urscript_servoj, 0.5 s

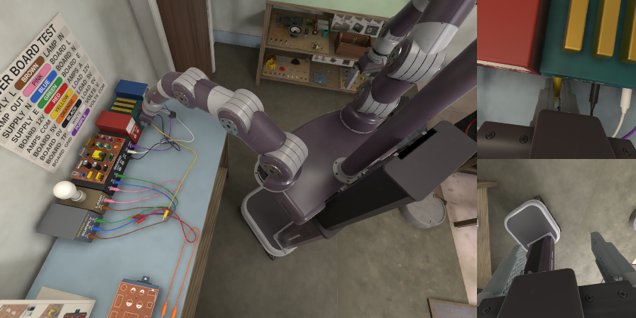R joints 52 -9 20 138 0 31 -31, 190 -354 225, 0 0 -100, -35 -94 0, 94. L joints 20 63 21 52 -37 21 57, 623 446 46, 35 35 -87, 70 -71 -1, 11. Torso joints 755. Base. Camera -81 448 872, 35 -27 -90, -56 -83 4
servoj([0.9060, -0.1523, 0.3476, 2.4107, -0.0050, 0.5341, -0.5465]) # right
rq_move(0) # right
servoj([0.3531, 1.1044, 0.3616, 0.9084, -0.6492, 0.3588, 0.9918]) # left
rq_move(226) # left
set_torso([0.755])
set_base([0.000, 0.000, 0.0000])

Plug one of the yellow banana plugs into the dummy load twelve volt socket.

servoj([0.9100, -0.1532, 0.3478, 2.4118, -0.0035, 0.5336, -0.5518]) # right
servoj([0.3485, 1.0354, 0.4006, 0.9475, -0.6783, 0.3513, 1.0302]) # left
rq_move(185) # left
set_base([0.000, 0.000, -0.0002])
